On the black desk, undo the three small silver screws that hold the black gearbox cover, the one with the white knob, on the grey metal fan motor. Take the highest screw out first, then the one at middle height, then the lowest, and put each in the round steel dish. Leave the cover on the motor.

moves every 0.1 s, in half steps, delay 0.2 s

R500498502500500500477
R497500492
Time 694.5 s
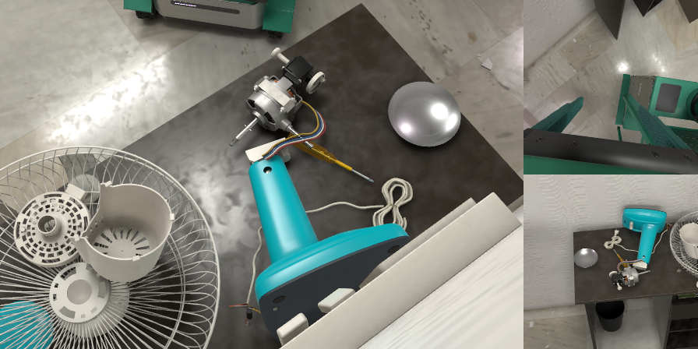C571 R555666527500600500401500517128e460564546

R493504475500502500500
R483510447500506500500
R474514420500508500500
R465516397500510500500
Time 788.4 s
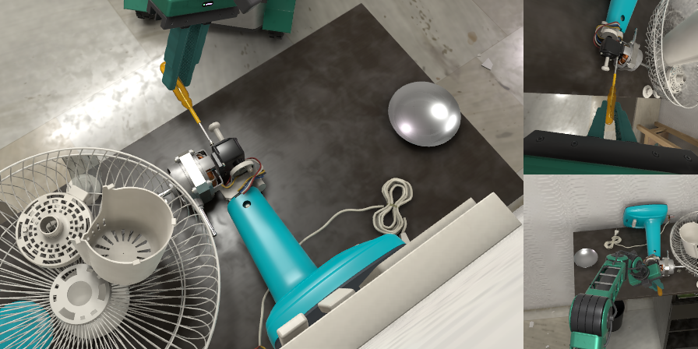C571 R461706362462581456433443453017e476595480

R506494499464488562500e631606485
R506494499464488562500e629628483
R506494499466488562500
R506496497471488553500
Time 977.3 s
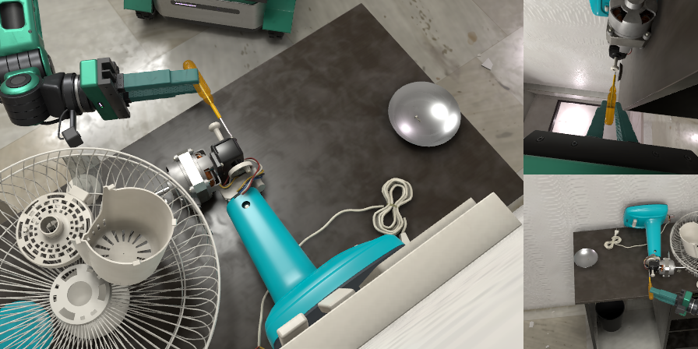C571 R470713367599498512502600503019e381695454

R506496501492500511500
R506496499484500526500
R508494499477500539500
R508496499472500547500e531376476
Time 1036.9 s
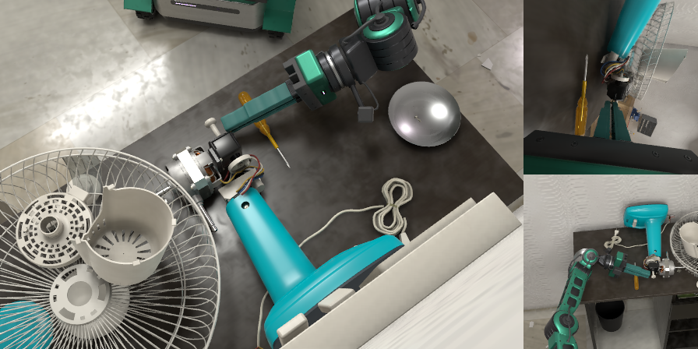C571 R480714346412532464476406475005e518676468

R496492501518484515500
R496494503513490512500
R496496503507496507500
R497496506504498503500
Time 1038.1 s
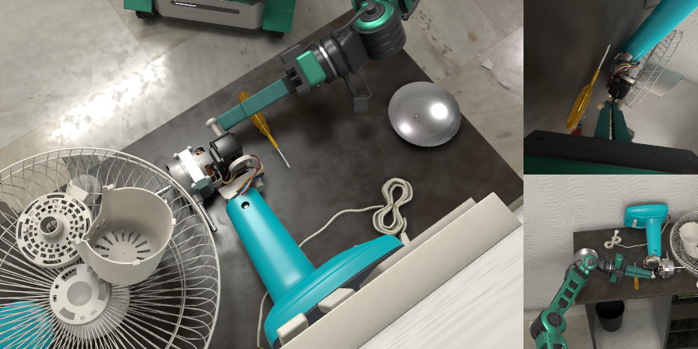C571 R479713347414527457493410457005e524670474

R521480521501500490500
R535472529503502480500
R558468532507502465500
R579470531509502451500
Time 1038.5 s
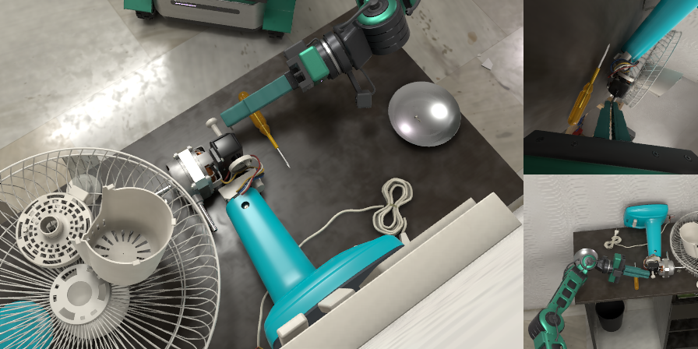C571 R481711349415530457491411456005e525666476

R602480526510502443500
R616496519512504441500
R629504517512504439500
R629508515512502439500
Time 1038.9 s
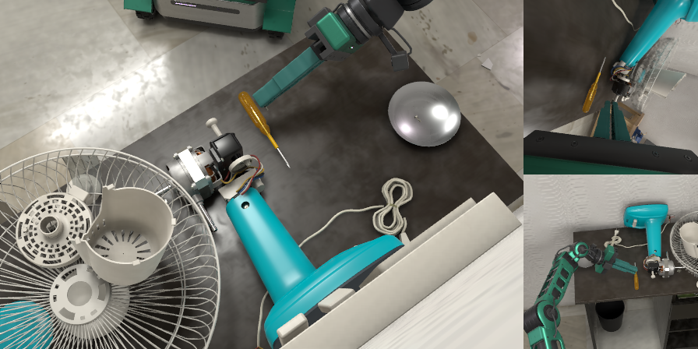C571 R501706355431561461459423451005e520643477

R631506513510502437500e443504444
R629508513510502439500
R629510515512502439500
R627510517512502439500
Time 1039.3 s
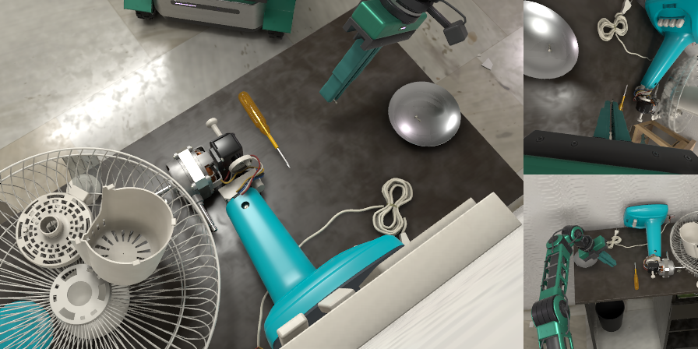C571 R528708357463587468430451447005e511637471

R615514513510502443500
R603520512509502449500
R571536509507500463500e471544460
R539548507503500478500
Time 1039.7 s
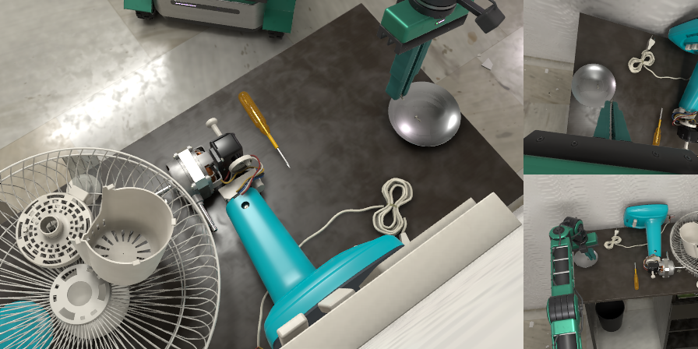C571 R552710360496597475417483446005e505637466

R515550506
R503544506501500496500
R499528506
R496516503
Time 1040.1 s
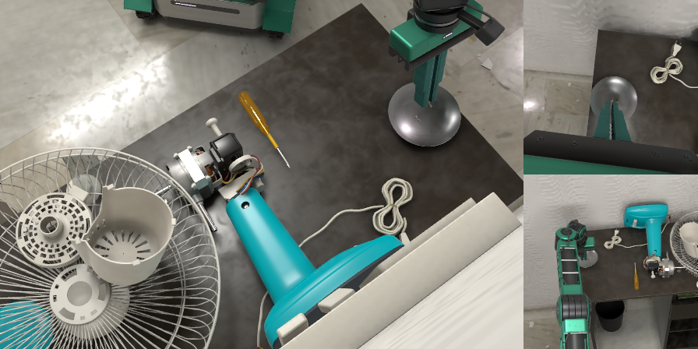C571 R563719360513597478416499446005e499639461

R497506504
hold
hold
hold
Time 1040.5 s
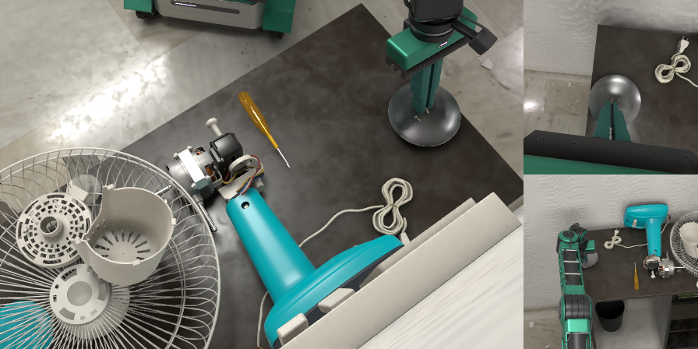C571 R563723360514597478416500446005e499640461

R497498506500500500511
hold
hold
hold
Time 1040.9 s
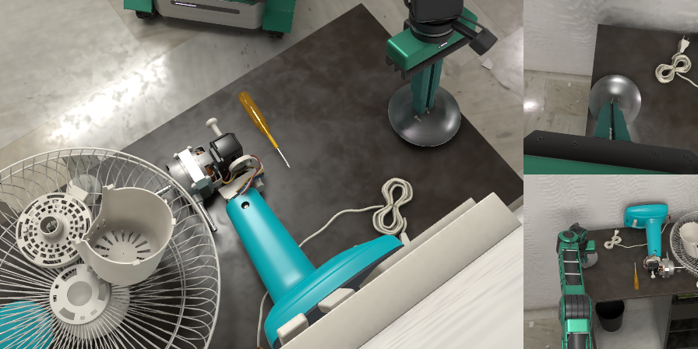C571 R563723360514597478416500446008e499640461

hold
hold
hold
hold
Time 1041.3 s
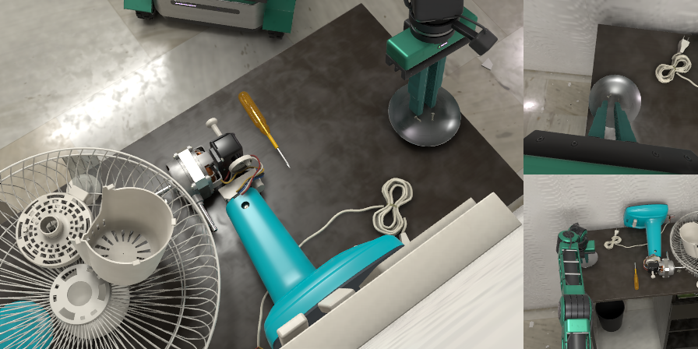C571 R563723360514597478416500446016e499640461

hold
hold
R497486506
R495472505
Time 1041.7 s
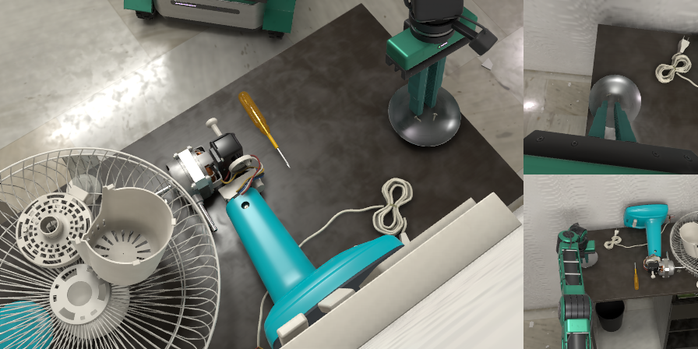C571 R563723360514597478416500446016e499640461

R487456504
R475448505498502500520
R445450503496502497500
R417462503497500496500
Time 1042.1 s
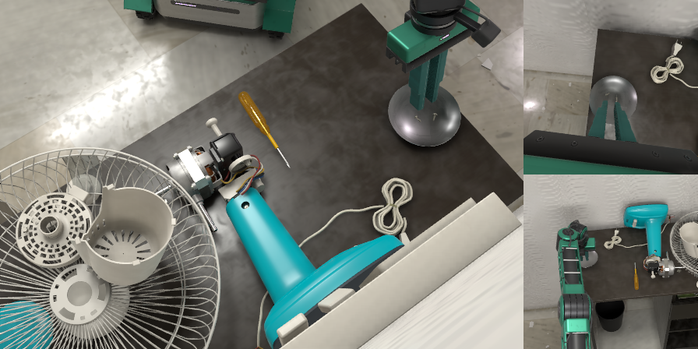C571 R560715360514596478416500446016e497635462

R393476502495502495500
R386480505494502497500
R378482506494500497500e383454487
R384484505495500495500
